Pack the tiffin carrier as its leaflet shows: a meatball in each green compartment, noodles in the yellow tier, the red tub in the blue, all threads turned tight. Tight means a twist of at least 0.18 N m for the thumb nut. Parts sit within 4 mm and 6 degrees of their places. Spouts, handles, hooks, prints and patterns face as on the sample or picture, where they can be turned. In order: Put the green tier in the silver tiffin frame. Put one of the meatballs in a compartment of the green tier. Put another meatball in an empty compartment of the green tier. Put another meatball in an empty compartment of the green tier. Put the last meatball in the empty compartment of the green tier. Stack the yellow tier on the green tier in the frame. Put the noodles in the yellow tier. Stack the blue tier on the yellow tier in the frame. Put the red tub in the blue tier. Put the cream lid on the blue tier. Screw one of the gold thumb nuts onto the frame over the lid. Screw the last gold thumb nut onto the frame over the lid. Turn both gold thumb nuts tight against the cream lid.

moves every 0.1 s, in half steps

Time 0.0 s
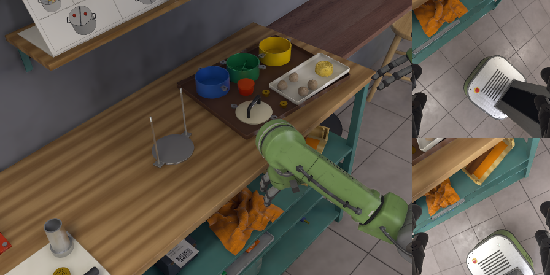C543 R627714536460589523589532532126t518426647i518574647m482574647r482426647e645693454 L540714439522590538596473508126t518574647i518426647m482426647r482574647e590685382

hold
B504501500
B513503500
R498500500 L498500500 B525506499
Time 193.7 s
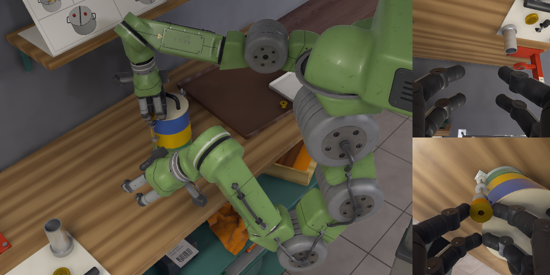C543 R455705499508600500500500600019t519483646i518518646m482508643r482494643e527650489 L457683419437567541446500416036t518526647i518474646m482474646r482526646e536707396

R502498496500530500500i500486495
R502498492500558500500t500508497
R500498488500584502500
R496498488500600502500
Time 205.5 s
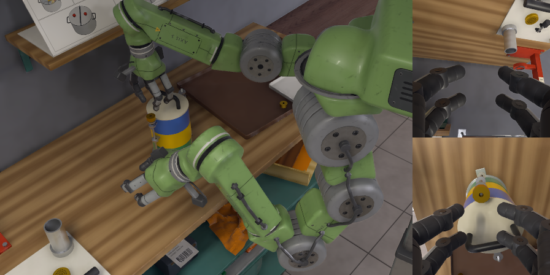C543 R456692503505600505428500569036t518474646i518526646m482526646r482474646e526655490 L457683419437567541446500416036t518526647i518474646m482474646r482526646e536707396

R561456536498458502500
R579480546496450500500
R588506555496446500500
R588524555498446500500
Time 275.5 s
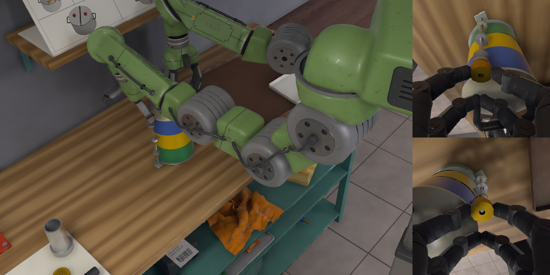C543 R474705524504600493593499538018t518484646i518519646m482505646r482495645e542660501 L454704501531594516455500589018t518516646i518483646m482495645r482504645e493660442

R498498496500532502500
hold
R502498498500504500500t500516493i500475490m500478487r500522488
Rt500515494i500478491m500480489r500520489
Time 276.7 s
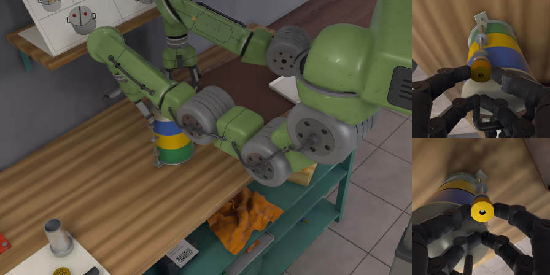C543 R473705523501600492600499508018t518485646i518519647m482505645r482495645e542662501 L454703501531594516455500589018t518516646i518483646m482495645r482504645e493660442

Rt500524487i499464481m500468477r500532478
R502498498502504500500t500522489i499466483m500470480r500530480
R500498498502524500500t500525487i499462479m500466476r500534476e498500502 Le496500502
R498498498500542502500t500522489i499466483m500470480r500530480
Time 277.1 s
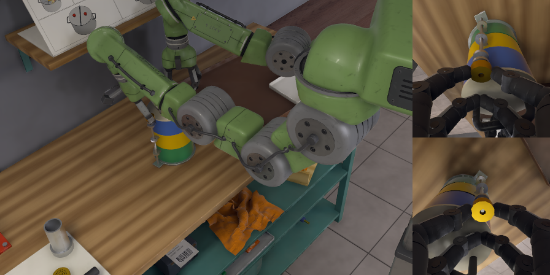C543 R472705523501600493600499497018t518485645i518519646m482504645r482495645e542662501 L454704501531594516455500589018t518516646i518483646m482495645r482504645e493660442

R498498498500532502500t500521489i499467484m500471481r500529481
R502498498500512500500t500515493i499475490m500478488r500522488
Rt500519491i499471486m500474484r500526484
Rt500522489i499466483m500470480r500530481
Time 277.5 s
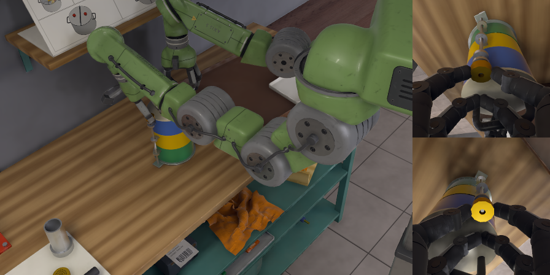C543 R472705523500600493599499487018t518485645i518519647m482505646r482495645e542663501 L454704501531594516455500589018t518516646i518483646m482495645r482504645e493660442

R502498498500504500500t500527485i499460477m500464473r500536474
R500498498500524500500t500529483i499457473m500461469r500539470
R498498498500540500500t501531482i499455471m500459467r500540468
R498498498500532502500t501531481
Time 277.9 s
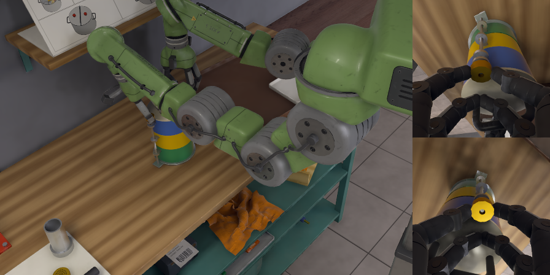C543 R471705524499600493595499469017t519485645i518518646m482505645r482495645e542664501 L454704501531594516455500589018t518516646i518483646m482495645r482504645e493660442

hold
hold
hold
R500498498502524500500
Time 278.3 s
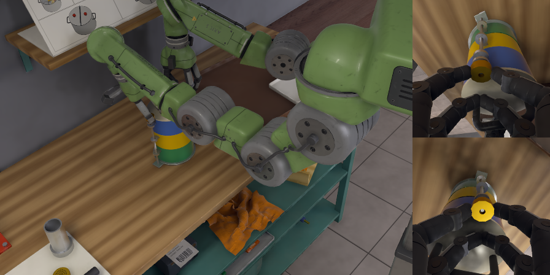C543 R471705524498600493594500465017t519485645i518518646m482505645r482495645e542664502 L454703501531594516455500589018t518516646i518483646m482495645r482504645e493660442

R498498498502544500500
R498498498500534500500
Lt501470483i499544469
hold
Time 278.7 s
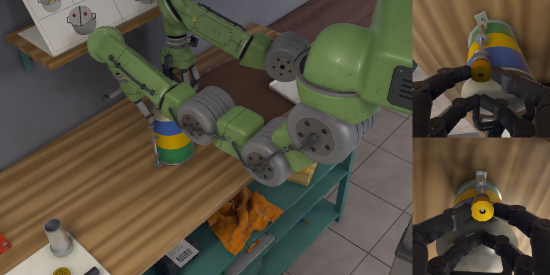C543 R470705524496600493585499448017t519485645i518518646m482504645r482495645e541666502 L454703501531594516455500589018t518516646i518483645m482495645r482504645e493660442

hold
R500498498502524500500 Li499544469
R496498500502544500500
R498498498502534500500
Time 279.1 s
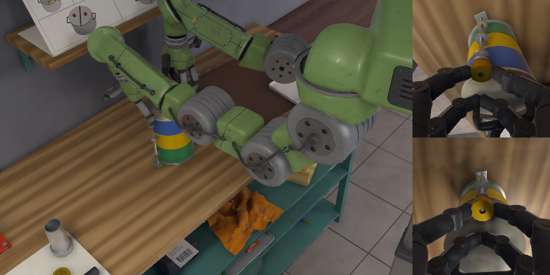C543 R469705525495600494574500433017t519485645i518518646m482504645r482495645e541667502 L454703501531594516455500589018t519516646i518483645m482495645r482504645e493660442

hold
hold
hold
hold
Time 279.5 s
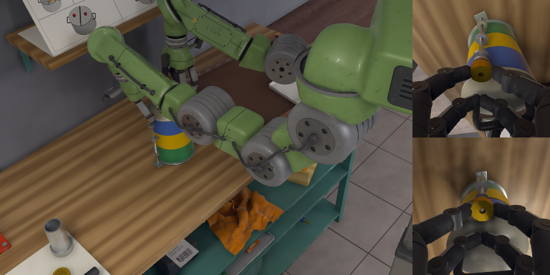C543 R469705525495600494573500431017t519485645i518518646m482504645r482495645e541668502 L454703501531594516455500589018t519516646i518483645m482495645r482504645e493660442

hold
R498498498500524500500
R496498500500544500500
R498498498500534500500
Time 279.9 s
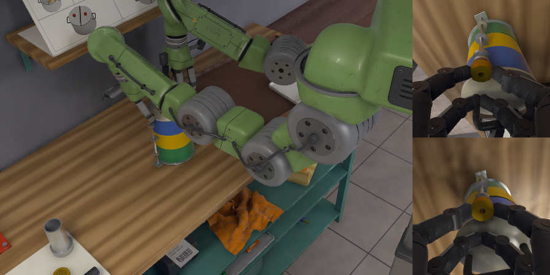C543 R469705525494600495559500419017t519485645i518518646m482504645r482495645e541669502 L454703501531594516455500589018t519516646i518483645m482495645r482504645e493660442

R500498496502514500500
hold
hold
hold
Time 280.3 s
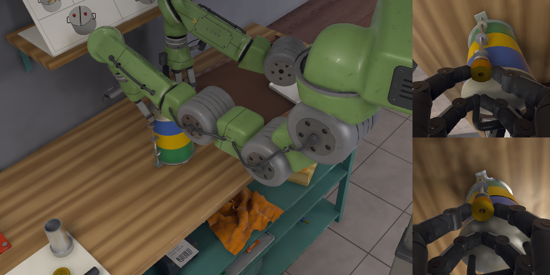C543 R469705525494600496557500418017t519485645i518518646m482504645r482495645e541669502 L454703501531594516455500589018t519516646i518483645m482495645r482504645e493660442

hold
R498498498500524498500t499530481i501456471m500460467
R498498500500544498500i501456471
R498498498500534500500i501456472
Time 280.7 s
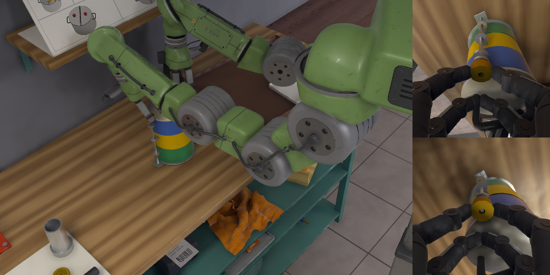C543 R468705526494600496543499410017t519485645i518518646m482504645r482495645e540670502 L454703501531594516455500589018t519516646i518483645m482495645r482504645e493660442

Ri502456472
Ri502456472
Rt500531482i502456472
Ri502456472
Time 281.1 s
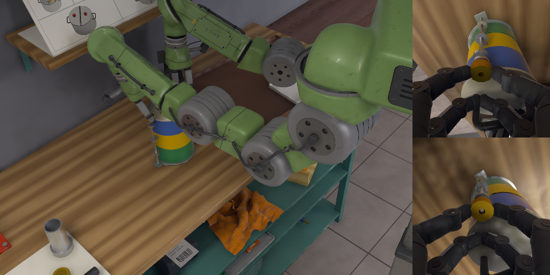C543 R468705526494600497538499408017t519485645i518518646m482504645r482495645e540670502 L454703501531594516455500589018t519516646i518483645m482495645r482504645e493660442

R500498494502504500500i502456472
R498498496502524500500i502456472
R498498500500542500500i502456472
R498496498500532500500i502456472
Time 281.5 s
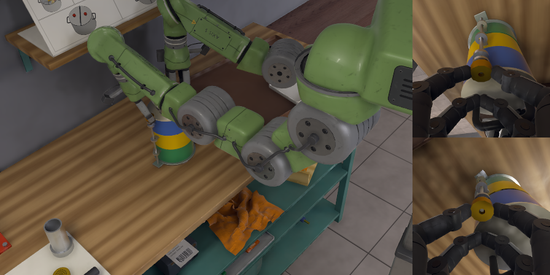C543 R468705527493600498521500402017t519485645i518518646m482504645r482495645e540671502 L454703501531594516455500589018t519516646i518483645m482495645r482504645e493660442

R500496494500514500500i502456472
Ri502456472
Ri502456472
Ri502456472
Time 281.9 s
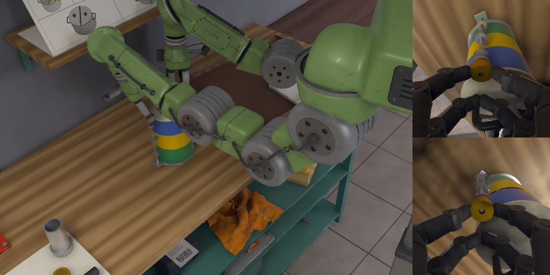C543 R468705527494600499518500402017t518485645i518518646m482504645r482495645e540671502 L454703501531594516455500589018t519516646i518483645m482495645r482504645e493660442

Ri502456472
Ri502456472
Ri502456472
R498496496500516502500i502456472
R498496500500538502500i502456472
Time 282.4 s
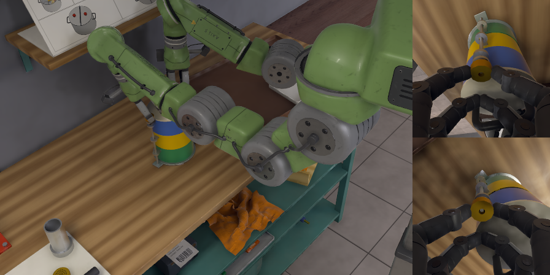C543 R468705527493600499515500401017t518485645i518518646m482504645r482495645e540671502 L454703501530594516455500589018t519516646i518483645m482495645r482504645e493660442

R498496500500538500500i502456472
R500498498500522500500i502456472
R502496496i502457473
Ri502457473
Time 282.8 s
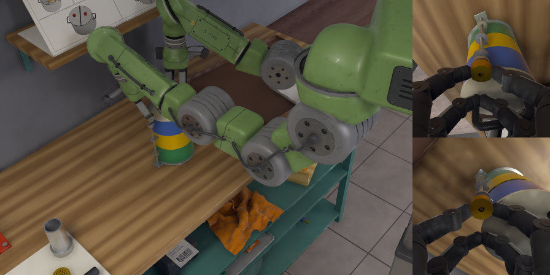C543 R468705528493600500498500400016t518485645i518517646m482504645r482495645e539672502 L454703501531594516455500589018t519516646i518483645m482495645r482504645e493660442

Rt500529483i502459474m500461469r500538470
Rt500515493i501478490m500479488r500521488 Lt499470483i501544469
Rt500499500i500499500m500499500r500501500 Li501544469
Ri500501500m500501500r500499500 Li501544469
Rt500499500i500502500m500501500r500499500 Li501544470
Rt500500499i500503500m500501499r500499499 Li501544470
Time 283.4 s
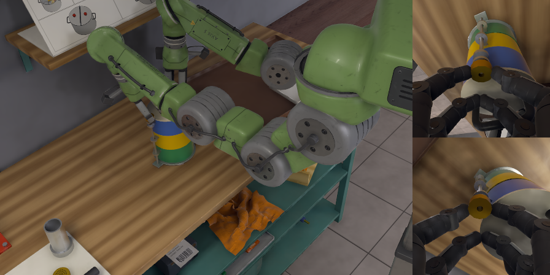C543 R467705527493600500497500400021t518481646i518518646m482507646r482493646e539672502 L454703501531594516455500589018t519516646i518483645m482495645r482504645e493660442

Rt500499499i500504500m500502499r500498499 Li501544470
Rt500491500i500510500m500513500r500487500 Li501544469
Rt500489501i500512501m500517501r500484501 Li501544469
Rt500492501i500512501r500485501 Li501544469
